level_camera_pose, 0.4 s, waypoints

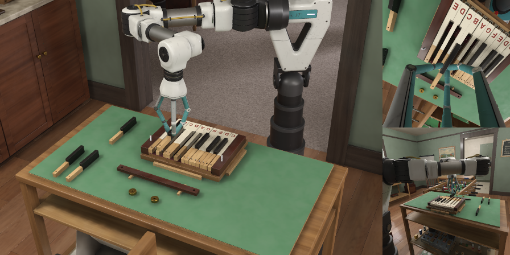R -86 949 1437, -5 100 2, 89 6 -46, 7, tips 0 -14 199, 5 6 197, -5 6 197. Base. Camera 1072, -1 54 84, 100 3 0
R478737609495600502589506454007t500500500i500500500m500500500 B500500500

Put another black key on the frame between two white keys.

R495742614495600503588506454000t500515495i489490495m511490495
